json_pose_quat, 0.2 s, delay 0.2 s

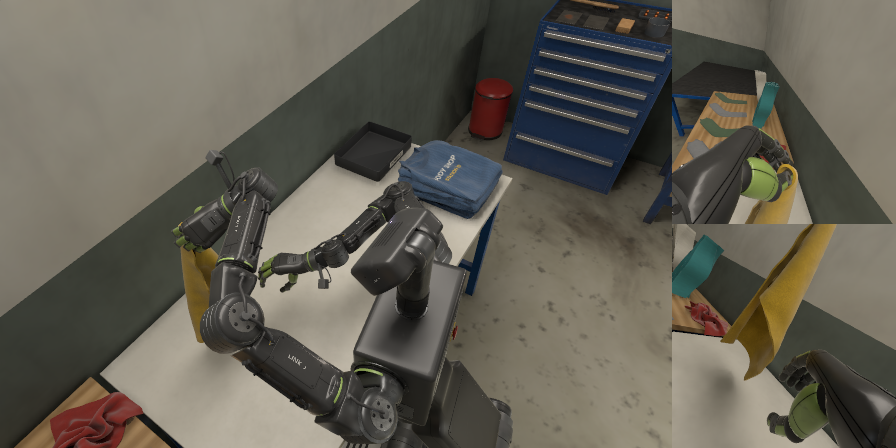R 462 -112 182, 45 27 -85, 81 29 51, 46, tips 15 16 124, 21 77 125, 4 77 125, -13 78 122, -28 80 109. L 550 35 548, 76 -12 -64, -15 -99 0, 0, tips 16 -43 122, 21 -57 125, 4 -55 124, -13 -53 121, -28 -55 109. Base. Camera -85 532 1294, 31 -61 -73, -92 -39 -6
{"right": {"position": [0.462, -0.112, 0.182], "rotation": [0.113, 0.544, 0.795, 0.245], "gripper": 0.046, "thumb": [0.015, 0.016, 0.124], "index": [0.021, 0.077, 0.125], "middle": [0.004, 0.077, 0.125], "ring": [-0.013, 0.078, 0.122], "little": [-0.028, 0.080, 0.109]}, "left": {"position": [0.550, 0.035, 0.548], "rotation": [0.033, 0.903, -0.069, 0.424], "gripper": 0.000, "thumb": [0.016, -0.043, 0.122], "index": [0.021, -0.057, 0.125], "middle": [0.004, -0.055, 0.124], "ring": [-0.013, -0.053, 0.121], "little": [-0.028, -0.055, 0.109]}, "base": [0.000, 0.000, 0.000]}

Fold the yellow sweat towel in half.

{"right": {"position": [0.449, -0.096, 0.182], "rotation": [0.089, 0.601, 0.724, 0.327], "gripper": 0.045, "thumb": [0.015, 0.017, 0.124], "index": [0.021, 0.076, 0.125], "ring": [-0.013, 0.077, 0.122], "little": [-0.028, 0.079, 0.109]}, "left": {"thumb": [0.017, -0.052, 0.118], "index": [0.021, -0.050, 0.122], "middle": [0.004, -0.053, 0.123]}}
